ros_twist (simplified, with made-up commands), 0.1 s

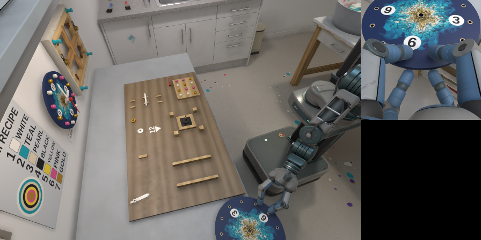R 622 382 12, 74 41 -53, 2 -80 -60, 42, tips 0 -30 157, 30 0 157, 0 31 157, -30 0 157. Base. Camera 967 509 839, -15 -62 -77, -95 31 -6

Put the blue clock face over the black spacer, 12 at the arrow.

twist: {linear: {x: 0.057, y: 0.038, z: -0.001}, angular: {x: 0.00, y: 0.00, z: 0.00}}
gripper: {position: 0.042}
thumb: {thumb_x: 0.000, thumb_y: 0.000, thumb_z: 0.000}
index: {index_x: 0.000, index_y: 0.000, index_z: 0.000}
middle: {middle_x: 0.000, middle_y: 0.000, middle_z: 0.000}
ring: {ring_x: 0.000, ring_y: 0.000, ring_z: 0.000}
cmd_vel: {linear: {x: 0.000, y: 0.000}, angular: {z: 0.00}}
